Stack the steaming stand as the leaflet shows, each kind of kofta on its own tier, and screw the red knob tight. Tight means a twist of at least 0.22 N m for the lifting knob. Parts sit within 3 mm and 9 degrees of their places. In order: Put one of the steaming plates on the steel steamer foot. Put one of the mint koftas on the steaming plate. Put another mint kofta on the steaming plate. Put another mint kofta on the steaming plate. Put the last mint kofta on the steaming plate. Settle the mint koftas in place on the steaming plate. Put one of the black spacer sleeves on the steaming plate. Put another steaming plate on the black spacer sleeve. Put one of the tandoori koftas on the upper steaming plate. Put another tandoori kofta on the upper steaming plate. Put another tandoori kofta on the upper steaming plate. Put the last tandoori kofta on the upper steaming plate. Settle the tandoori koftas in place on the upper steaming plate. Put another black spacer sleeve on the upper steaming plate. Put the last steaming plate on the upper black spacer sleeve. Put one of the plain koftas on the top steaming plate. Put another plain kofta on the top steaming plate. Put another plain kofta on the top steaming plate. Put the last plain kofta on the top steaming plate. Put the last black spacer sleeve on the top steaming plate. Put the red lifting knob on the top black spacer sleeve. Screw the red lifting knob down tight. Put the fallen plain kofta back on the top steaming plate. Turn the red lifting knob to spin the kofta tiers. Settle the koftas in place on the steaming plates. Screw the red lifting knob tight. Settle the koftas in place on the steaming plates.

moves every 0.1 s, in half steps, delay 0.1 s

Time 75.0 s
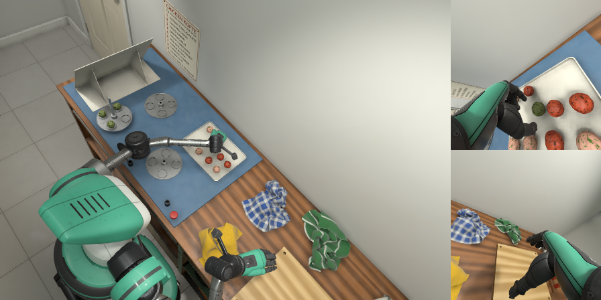C559 R555761300523597507593476528096t515488623i521606624m504606625r487607622l472604602e513769220 L526820447477596512453500412033t515486624i515420625m506457574r490460566l479461560e440783418

L507540504t500496500i500503500
L501544501t500494500i500505500
L500536500i500505500
L500522500t500496500i500505500
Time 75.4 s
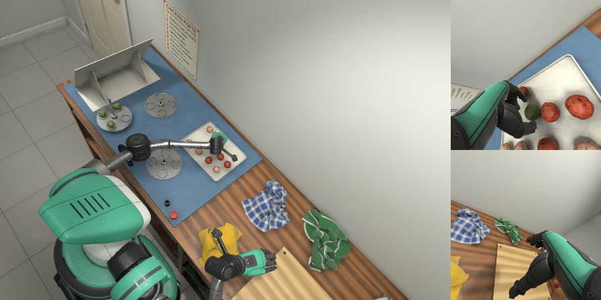C559 R556762300523597507593476528096t515488623i521606624m504606625r487607622l472604602e513769220 L528828448477597512452500412028t515482624i515423625m506457574r490460566l479461560e441786417

L500508500t500496500i500505500
Lt500496500i500505500
Lt500496500i500505500
Lt500496500i500505500
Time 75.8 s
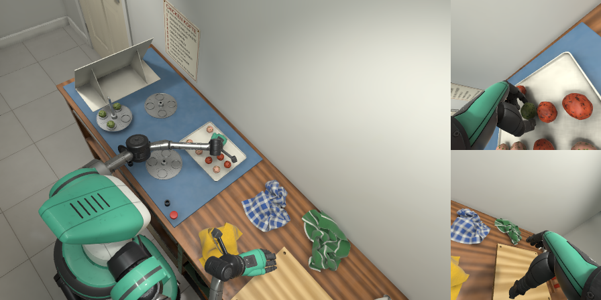C559 R555761300523597507593476528096t515488623i521606624m504606625r487607622l472604602e513769220 L528830448478597512452500412021t515478625i515429626m506457574r490460566l479461560e441787417

Lt500498499i500503499
Lt500494499i501507499m500500499r500499498l500500499
Lt501490498i502511498m500500497r500500497l500500497
Lt501489498
Lt501488497i501512497m500500497r500500497
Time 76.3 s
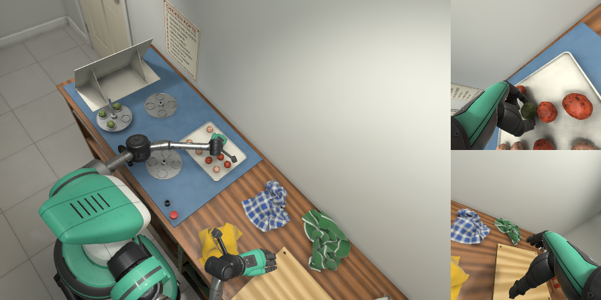C559 R555761300523597507593476528096t515488623i521606624m504606625r487607622l472604602e513769220 L528830448478597512452500412019t515477624i515430626m506457573r490460565l479461558e441787417

Lm500500497r500500497l501500498
L497490500t501488498m500500497l501499498
L493470504m500500497r500500497l501499498
L473450515500504500500m500500497l500500498
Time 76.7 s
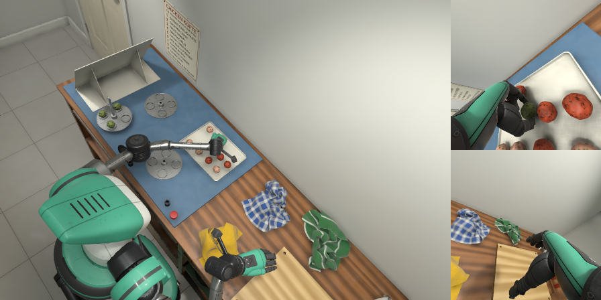C559 R556762300523597507593476528096t515488623i521606624m504606625r487607622l472604602e513769220 L527829448478597512452500412018t515477624i515431625m506456569r491460561l479460555e441787417

L444440531500510500500m500500497r500500497l500500498
L413446548500516500500e408488560
L391462557500518500500m500499497r499499498l500499498e383492563
L377478560500518500500
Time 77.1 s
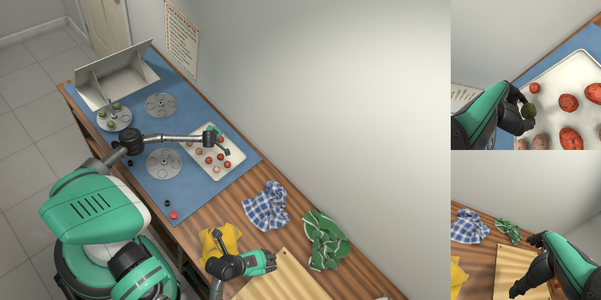C559 R556762300523597507593476528096t515488623i521606624m504606625r487607622l472604602e513769220 L518819453479597514447500415018t515477624i515431625m506456565r491460558l479460553e430785425

L371490557499514501500
L369494548499510501500r500499499l500499499
L366498540499506501500
L363500534e363488501
